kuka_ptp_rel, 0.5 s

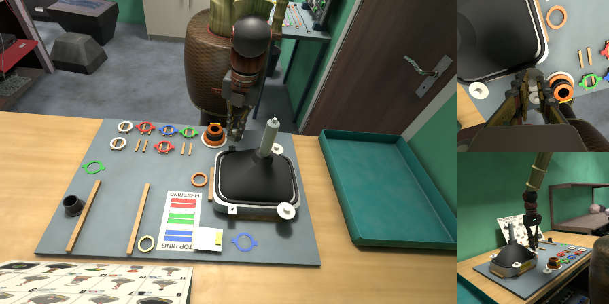R joints -11 15 33 101 0 32 20, 522 95 909, -1 0 -100, -16 -99 0, 13. Torso joints 253. Base. Camera 1040 96 1400, -66 -1 -75, -13 99 10

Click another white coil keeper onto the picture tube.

PTP_REL {A1 -0.01, A2 2.33, A3 1.40, A4 -0.89, A5 -0.02, A6 -2.87, A7 0.02}
GRIP(7.6)
